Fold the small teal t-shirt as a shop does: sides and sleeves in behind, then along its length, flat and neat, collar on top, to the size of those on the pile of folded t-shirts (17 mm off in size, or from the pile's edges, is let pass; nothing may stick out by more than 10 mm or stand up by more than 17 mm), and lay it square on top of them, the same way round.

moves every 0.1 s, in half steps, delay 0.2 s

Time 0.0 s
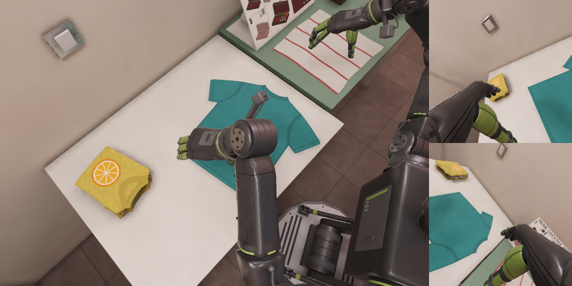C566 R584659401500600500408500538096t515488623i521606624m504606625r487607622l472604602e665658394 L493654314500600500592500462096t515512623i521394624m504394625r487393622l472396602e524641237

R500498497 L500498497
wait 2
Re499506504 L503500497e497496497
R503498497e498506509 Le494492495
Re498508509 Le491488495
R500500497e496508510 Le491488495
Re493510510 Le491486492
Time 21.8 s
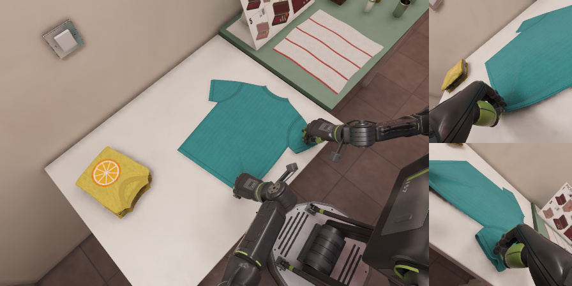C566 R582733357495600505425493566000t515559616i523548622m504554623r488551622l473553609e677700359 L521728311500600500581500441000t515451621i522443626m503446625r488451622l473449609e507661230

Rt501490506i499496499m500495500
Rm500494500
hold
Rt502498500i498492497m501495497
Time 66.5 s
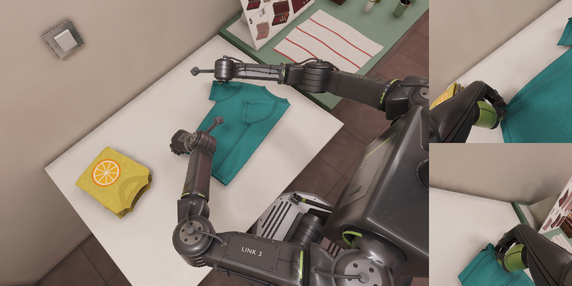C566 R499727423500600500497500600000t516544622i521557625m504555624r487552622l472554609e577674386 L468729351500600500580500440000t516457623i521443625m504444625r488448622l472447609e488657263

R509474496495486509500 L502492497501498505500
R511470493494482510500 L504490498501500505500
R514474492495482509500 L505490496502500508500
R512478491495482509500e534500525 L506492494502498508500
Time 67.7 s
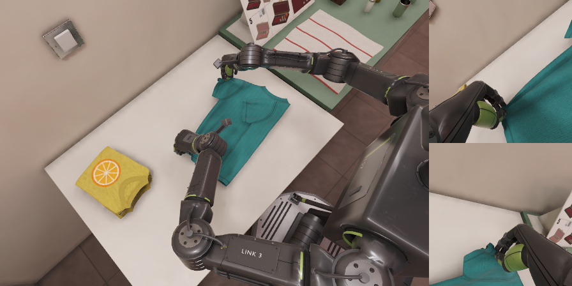C566 R505716419484598489466504594000t516544622i521557625m504555624r487552622l472554609e598677398 L470725350488599502581511443000t516457622i521443625m504444625r488448622l472447609e488657261

R520486486499486509500 L509494493500498507500
R520486486501484510500 L509494493500498507500
R521488484500484512500 L509494493503498506500
R521488484500486512500 L507494492503498506500
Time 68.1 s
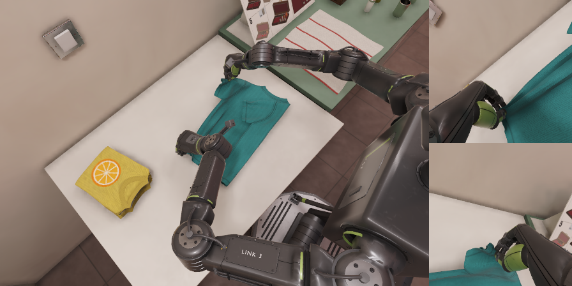C566 R509713416477596486453501588000t516544622i521557625m504555624r487552622l472554609e609678401 L471724349482598503581516443000t516457622i521443625m504444625r488448622l472447609e488658261

R522488483501486510500 L509494493501500505500
R522490483502486508500 L509494493501498505500
R519490483502486508500 L509496493500498507500
R520492482502484508500 L509498493500498507500
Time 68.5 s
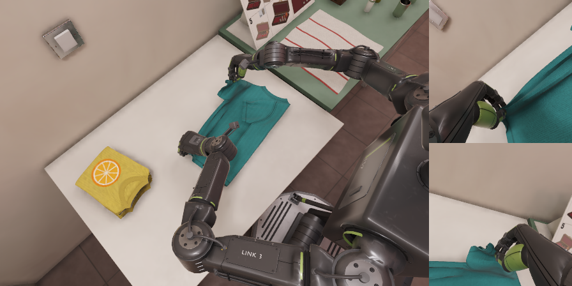C566 R513711413472595484445497584000t516544622i521557625m504555624r487552622l472554609e616678402 L473723348478598504581520445000t516457622i521443625m504444625r488448622l472447609e488658260

R522494483504486509500 L509498493501498505500
R522496483504486509500e539490505 L510496492501498505500
R523496481504486509500 L510498492501498505500
R523496481505486508500 L510498492500498507500
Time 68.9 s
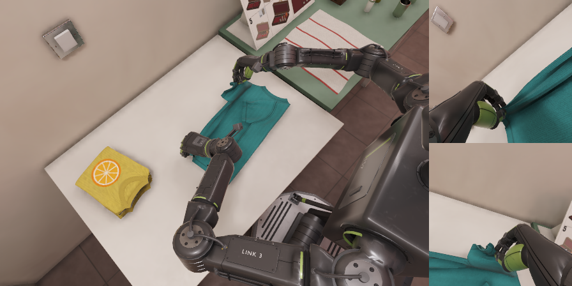C566 R517710409467593483437492577000t516544622i521557625m504555624r487552622l472554609e625678403 L474723347474596504581524446000t515457622i521443625m504444625r488448622l472447609e488659260

R523498481505486508500 L510500492500500507500e500498507
R522498483507486509500 L509498493501498505500e498486511
R520500482508486507500 L507498492501498505500e498478515
R520500482508486507500 L507498492500498507500e497472517
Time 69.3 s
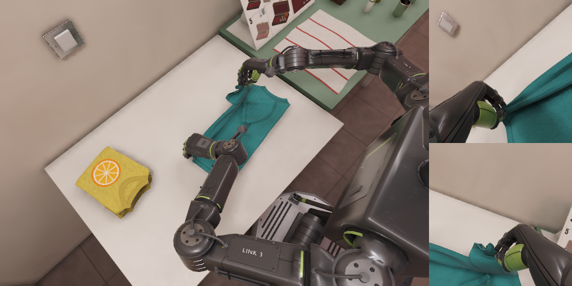C566 R523710406463591483429483568000t516544622i521557625m504555624r487552622l472554609e635675403 L476723345468595505580529447000t515457622i521443625m504444625r488448622l472447609e488658262

R520502482508486507500 L508500491500498507500e499476521
R522502483508486507500 L510500492501498505500e500480519
R520504482509486505500 L509500493501498505500e502482520
R520506482509486505500 L509502493501498505500e504486521
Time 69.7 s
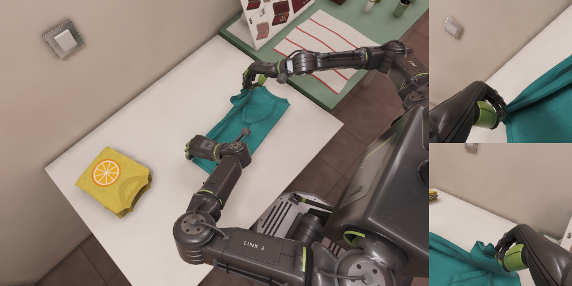C566 R526710403460590484424477560000t516544622i521557625m504555624r487552622l472554609e641674403 L477723344464593505579533448000t515457622i521443625m504444625r488448622l472447609e488654265

R520506482509484505500 L507502492501498505500e504484521
R520506482510484503500 L507502492500498507500e506488522
R519508483510486503500 L507500492500498507500e506486522
R517510482510486503500 L509502493501498505500e505488519
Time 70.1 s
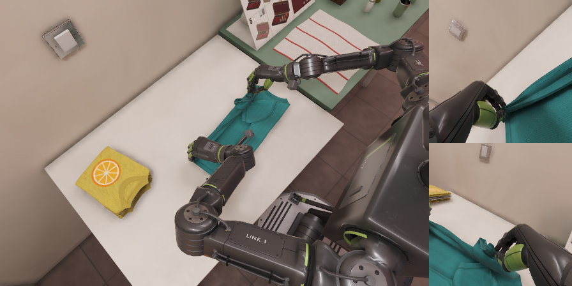C566 R531712399458590486418470550000t516544622i521557625m504555624r487552622l472554609e647671403 L479724343460592505578537450000t515457622i521443625m504444625r488448622l472447609e488650269

R517510482511486502500 L507504492501498505500e507494520
R516510484511484502500 L507502492500498507500e508498521
R515510486511484502500 L507502492500498507500e508496521
R515512486511486502500 L506504494501498505500e508498518
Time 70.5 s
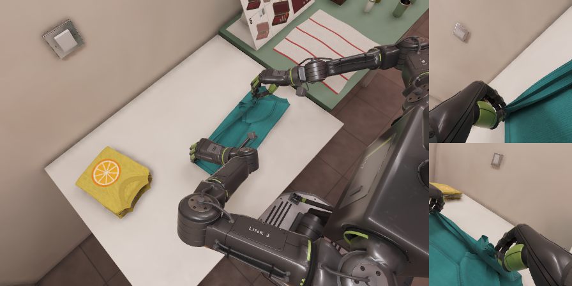C566 R535715396458590488414464536000t516544622i521557625m504555624r487552622l472554609e652669403 L480725342455589505577542451000t515457622i521443625m504444625r488448622l472447609e490648274

R515514486511486502500 L506504494501498505500e507500516
R514514488512484500500 L506504494503496506500e509502519
R513514487512484500500 L506504494503496506500e509502519
R512516488512484500500 L506504494500498507500e509504517
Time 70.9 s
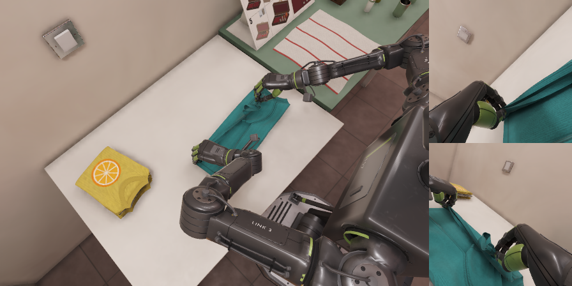C566 R538718393458591491411461523000t516544622i521557625m504555624r487552622l472554609e654666403 L482726341451587505576546454000t515457622i521443625m504444625r488448622l472447609e492647278

R512516488510486499500 L506506494499498506500e509502517
R507508492507490500500
L501500498502500501500
L501498498502500501500
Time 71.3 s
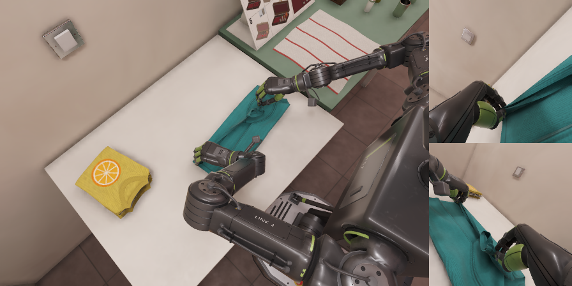C566 R540722392459591493409460511000t516544622i521557625m504555624r487552622l472554609e654665403 L482727341447585505575549455000t515457622i521443625m504444625r488448622l472447609e493648281

R500498496
hold
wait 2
L499498497
hold
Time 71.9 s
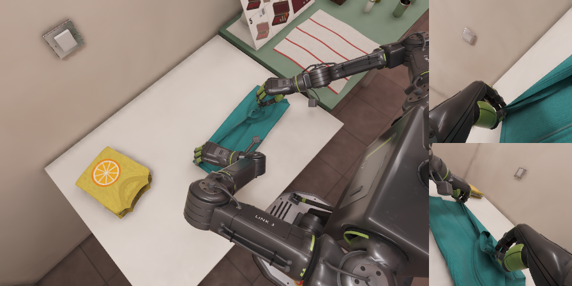C566 R540722392459591493409460510000t516544622i521557625m504555624r487552622l472554609e654665403 L482727341447585505574550455000t515457622i521443625m504444625r488448622l472447609e493648281

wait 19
R502502497502496501500 L502500497
R506508494505492503500 L502502497501498503500
R508512495508490507500 L499504497501498505500
R508516495508488507500 L499504497501498505500e508502514
R507516492509488505500 L501504498501498505500
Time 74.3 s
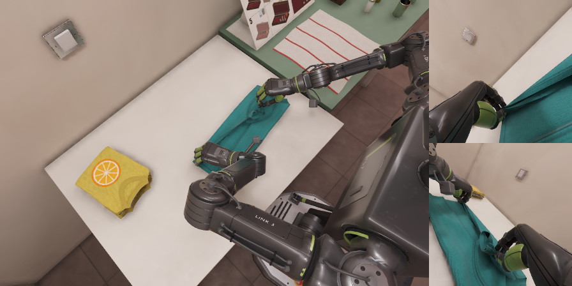C566 R541723391458591494409458506000t516544622i521557625m504555624r487552622l472554609e655665403 L482728341446584505574551456000t515457622i521443625m504444625r488448622l472447609e494649282

R509514493509488505500 L501504498501498505500
R509514493506488506500 L500504496
R506510494506492506500m500497499 L500502496501498503500t502489496
R505504496503496502500t500506498i500494498m500498500r500501500l500501500 Lt501493498i499508498m500503499r500499500l500499500
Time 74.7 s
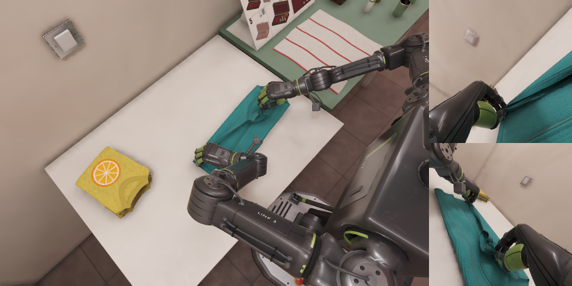C566 R542727390455589495411454495000t516544622i521558625m504555624r487552622l472554609e655666403 L482729341442582505573554457000t515457622i521443625m504444625r488448622l472447609e495650284

R505498496t499497501i500499499m500502500r500505500l500505500 L502498497t500502501i500502499m500499500r500495500l500495500
Rt499491502i500502500m500505501r500507500l500506500 L502494497t500507502i500499500m500498500r500493500l500494500
R502494497t499487502i500505500m500508500r500509500l500507500 L502494497t500510501i500496499m500495500r500492500l500492500
R502494497m500506501l500506500 L502494497t500510501i500495500r500494500l500494500
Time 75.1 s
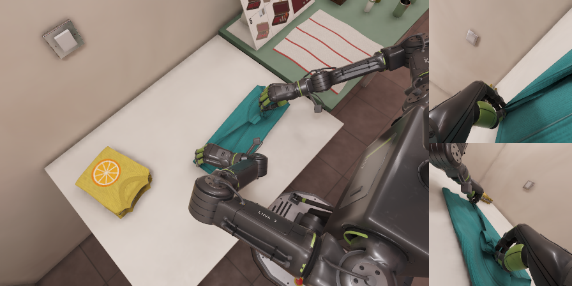C566 R543728390453588495412453492000t516544622i521557625m504555625r487554622l472556609e656666402 L482729341442581504572554458000t515458623i521443626m504444625r488447622l472446609e496651284

R504494498t500492501i500506501m500506501r500506500l500507500 Lt500508500i500495500m500495500r500495500l500493500
R504494498m500503500r500504500 L502496497t500504500
R504494498t500495500i500505500m500505500r500505500l500506500 L502494497t500503500i500496500m500496500r500496500l501495500
R504494498 L502494497
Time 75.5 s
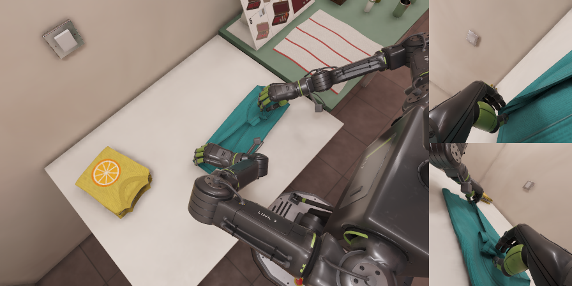C566 R544727390453588495412453492018t515530624i521564625m504563626r487563621l472565609e656665402 L483729340442581504572554458017t515469624i521438625m504438625r488438622l472436609e496650284

L502494497
L502496497r500499500
hold
hold
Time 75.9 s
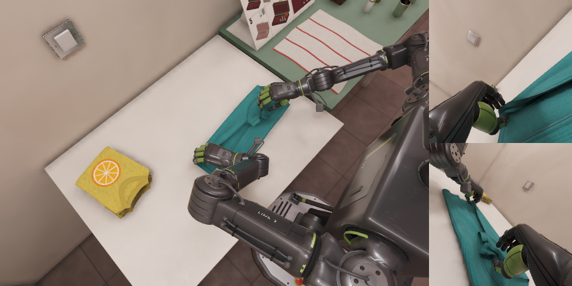C566 R544727390453588495412453492026t515526624i521567625m504567625r487567622l472570609e656664402 L483728340442581504572554458022t515471624i521435625m504435625r488435622l473432609e495650284

R502490497501502498500 L502494497499502497500
R503484495501506494500t500501500l500499500 L502486497500502493500t500499500r500504500l500504500
R503480495501508491500i500499500m500499500 L500482496499502490500t501500500i500501500r499500500l499500500
R500478496501510491500i500501500r500499500 L499482495497504489500t501500500r500499500
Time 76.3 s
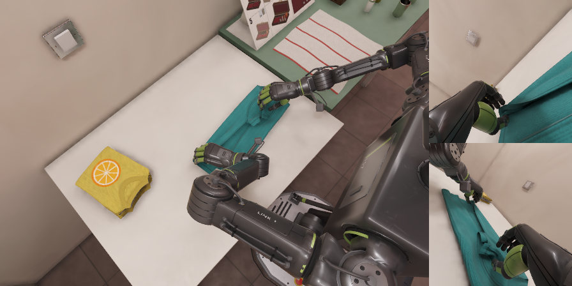C566 R544726390454589496411454493026t515526624i521567625m504567625r487568622l472570609e657664402 L483727340443582504573553457022t515471624i521435625m504435625r488434622l473432609e495649284

R499478497500512488500t501505499i500498499m500498499 L500480496498504487500t500501500r500498500l500498500
R501480498500512488500t500499500i500501500m500499500l500499500 L499480497497504485500t500499500i500499500r500502500l500502500
R503480499500512488500t500504499i500497500m500499500r500499500 L499482497497504485500t500495499i500502500m500501500r500505500l500505500e486482473
R503484499501514487500t500501501m500498501r500497500l500497500 L499484497497504485500t500498500m500502500r500502500l500502500e485482470
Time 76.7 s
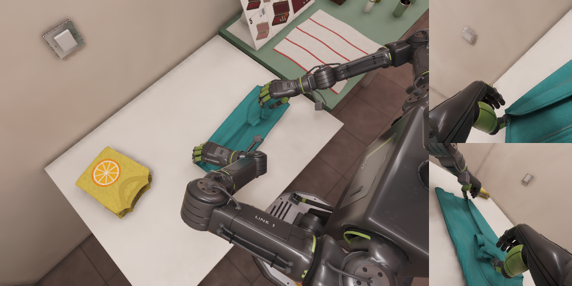C566 R545721390462593500407462501022t515529624i521567625m504566625r487567622l472569609e657662403 L484723340452588505577544454022t515472624i521435625m504435625r487435622l472433609e492642279

R497488501499518483500t500499500i500501500m499500500 L497488498498506480500t500496499m500501500r500503500l500503500e487478471
R494490503496524484500t500504499i500499499m500498499r500496500l501496500 L494490499497508477500t499499500i500503500m500503500r500501500l501500500
R486494508496526484500t500502500i500496500m500497499 L490492501498508476500t500497500i500502500m500501500r500503500l500503500
R481494512496526484500t500504500i500498500m500498500r500497500l500497500 L489492503498508476500i500503500m500504500r500501500l500501500
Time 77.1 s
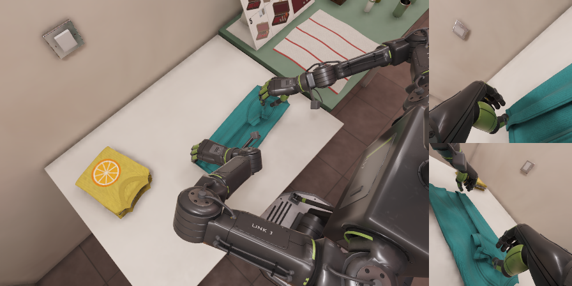C566 R545719391474596503405474515021t515530624i521566625m504565625r487564622l472566609e654663404 L483721340466594504580532449016t515468624i521438625m504437625r487439622l472437609e489638272

R476494516496526484500t500501501i500499501m500497501l500498500 L487492506497508477500t500497500m500501500l500501500
R475496518496526486500t500503501i500497501m500496501r500497500l500497500 L486494508496508479500i500503500m500504500r500501500l500501500
R475496518498522487500m500496500 L486494508498506480500t500497500m500501500
R476496516498520487500t500503500i500494500m500496500r500497500l500497500 L487496506500506481500t500499500i500502500m500503500r500502500l500502500
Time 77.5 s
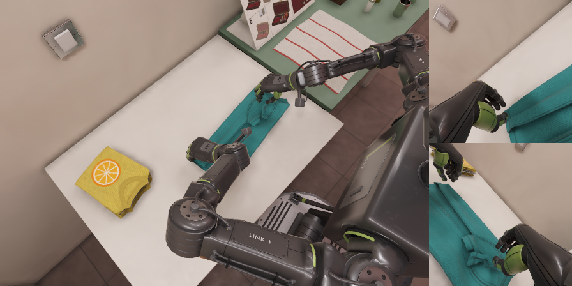C566 R541718395485599503407485532015t515533624i521564625m504562625r487561622l472563609e647668404 L482720341481598504581518445011t515465624i521440625m504439625r487440622l472438609e487634268

R477496515497518489500t500505499i500496499m500497499 L488498505499506486500t500497499i500502499m500501499
R481496512498514492500t500502499m500499499r500499500l500499500 L489496503500504488500t500502500i500499500m500499500
R489496507i500499500m500499500 L495496501t500495499i500503499m500501500
R497498501500502500500t500499500m500500501 Lt501490497i500506498m500503499
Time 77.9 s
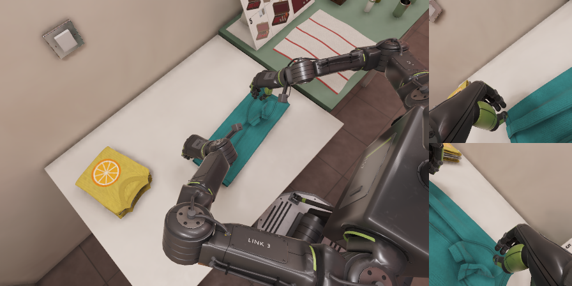C566 R535718399495600503412494547005t515537624i521557625m504557625r487558622l472560609e635673405 L479720343495600503580506441006t515463623i521443625m504442625r487442622l472440609e486632264

L503498499500500500500t501485495i499508497m500504498
Li499506498m500503499
Lt500505502i500497501m500498501
R499498497 Lt500505502i500498501
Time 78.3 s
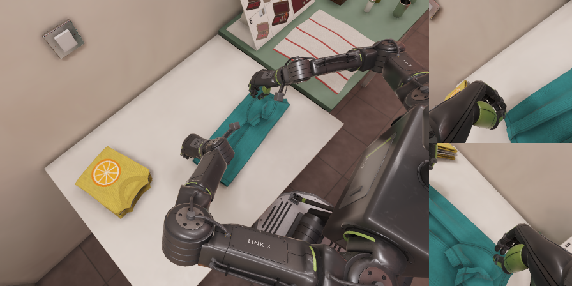C566 R535718399495600502412494547005t515537624i521557626m504557626r487558622l472560609e634674404 L479720343496600503580505441000t515456621i521446624m504444623r487442622l472440609e486632264

R499504495499498497500 L500502496498500499500t500508503i500497501
R498510492500494496500t500499501i500501500m500501500r500501500l500501500 L503508495499500497500t500506502i500498501m500499501
R499514490499492495500 L503512495499500497500t500504501
R498516487498492496500t500499500 L503514495498500496500t500502500i500499500r500499500l500499500
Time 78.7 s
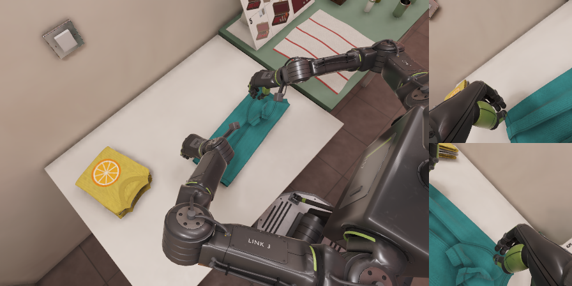C566 R535720399497600502411496546006t515536624i521557626m504557626r487558622l472560609e634674404 L479721343497600503580504440005t515462624i521443625m504442625r487442622l472440609e486632264

R496518486498490496500e490500501 L506516494498500496500t500501500
R496522486499488495500m500501500r500501500l500501500 L506518494498500496500t500501500i500499500m500499500
R496520486497488494500 L506518494498500496500
R497522485497490494500t500499500i500501499 L506518494498500496500t500501500r500499500l500499500
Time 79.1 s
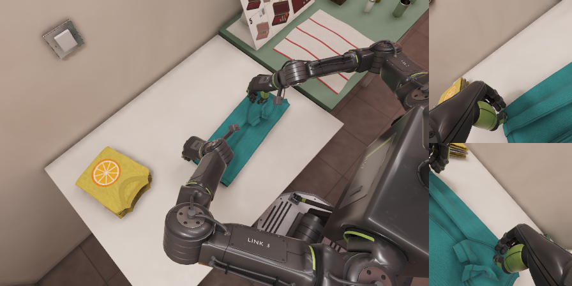C566 R534724397500600501408499540007t515536624i521558626m504558626r487559622l472561609e633674404 L480724342499600501580501440008t515464624i521442625m504442625r487441622l472439609e486634265

R496520486499490495500i500501499 L505516496498500496500
R497518489499490495500i500501500 L505514496498500496500
R497514489498492496500 L503512495498500496500
R499512490498494496500t500497500i500503500m500503499r500503500l500503500 L503510495t500502500i500498500m500498500r500498500l500498500
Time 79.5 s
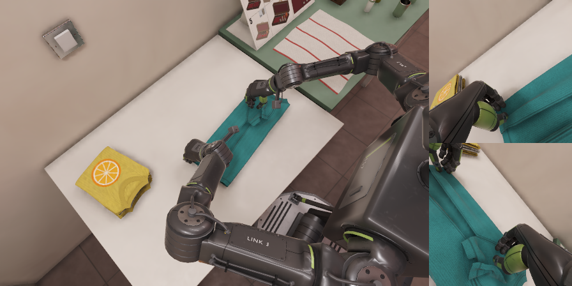C566 R533729394505600499405505531009t515535624i521559625m504559626r487559622l472561609e630676404 L481729342502600499580497440009t515465624i521441625m504441625r487440622l472438609e487636266

R503506495i500503500 L503504495
R505500496t500495500i500505500m500506500r500505500l500505500 L503500495t500503500i500497500m500497500r500497500l500497500
R508498495r500504500 L503498495
R508498495t500494500i500506500m500506500r500505500l500505500 L505498496t500504500i500497500m500497500r500498500l501498500
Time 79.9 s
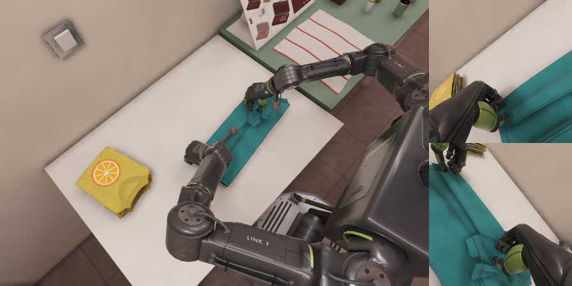C566 R534731393507600498404507529015t515532624i521562625m504562625r487562621l472565609e629676404 L482730341503600498580496441013t515467624i521440625m504439625r487438622l472436609e487637266

R506498497502500501500t500496500i500505500m500505500r500504500
R506498497501500503500t500494500i500507500m500507500r500505500l500505500 L502498497t500505500i500497500m500497500r500497500l500498500
R508498495i500506500m500507500 L503498495t500505500r500498500l500498500
R508498495t500494500i500508500m501508500r500505500l500506500 L503498495t501506500i500497500m500497500r500497500l500497500
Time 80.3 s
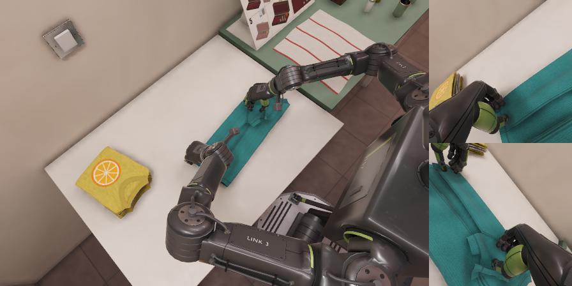C566 R535731392506600498404506529027t515526624i521568625m504568625r487568621l472570609e631676404 L482730341503600498580496441018t515470624i521437625m504436625r487436622l473434609e487637266

R506498497502500501500t500496500i500506500m501507500r500504500 L504498498
R506498497t500495500i500508500m501508500r500505500l500505500 L504498498t500502500i500497500m500497500r500497500l500497500
R506498497501500503500r500504500 L505500496t500500501
R506498497t500494500i500507500m500507500r500505500l500505500 Lt500500501i500497500m500497500r500497500l500497500
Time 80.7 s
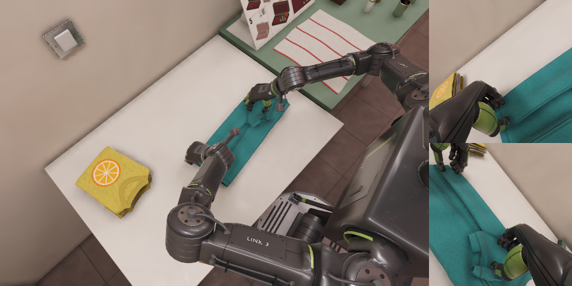C566 R536731392505600499404505529040t515521624i521576625m505577625r487573622l472576609e632676404 L483730340503600498580496441027t515475624i521434625m504434625r487433622l473431609e486637265

R506498494i500502500 L503498495
R506498494t500494500i500502500m499506500r500505500l500505500 Lt500502499i500497500m500497500r500498500l500497500
R506498497 L502498497t500502499
R506498497t500495500i500502500m499505500r500505500l501505500 L503498495501500503500t500503499i500497500m500497500r500498500l500497500
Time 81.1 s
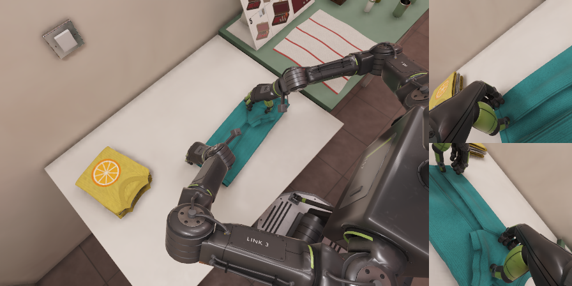C566 R538731391504600499404504529052t515515624i521581625m505583625r487579621l472581609e634676404 L483730340503600498580496441030t515475625i521431625m504431625r487430622l473428609e486637265

R506498497502500501500r500504500 L503498495t500502500
R506498497t500494500i500504500m500505500r500506500 L503498495t500503500i500497500m500498500r500497500l500498500
R508498495m500504501r500504500l500502500 L503498495
R508498495t500494500i500505500m500505501r500505500l500505499 Lt500503500i500497500m500498500r500497500l500498500
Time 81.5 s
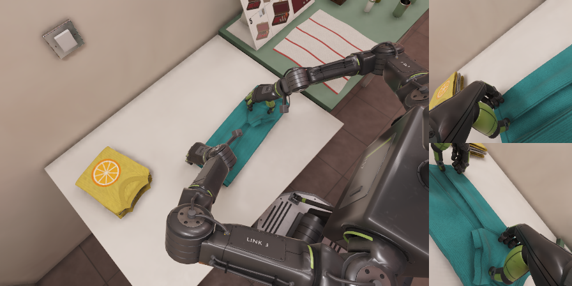C566 R539731391503600499404503529061t515510624i521584625m504588625r487584622l473586609e635675404 L484730339502600498580497440035t515478624i521428625m504428625r487428622l472425609e486637265

R506498497m500504501 L502498497i500498500l500498500
R506498497499500502500t500495500i500505500m500505500r500505500l500504499 L505498496t500503500i500497500m500497500r500497500l500497500
R506498497m500504500l500503499 Li500498500
R506498497t500495500i500505500m500506499r500506500l500505498 L504498498t500503500i500498500m500497500r500497500l500497500
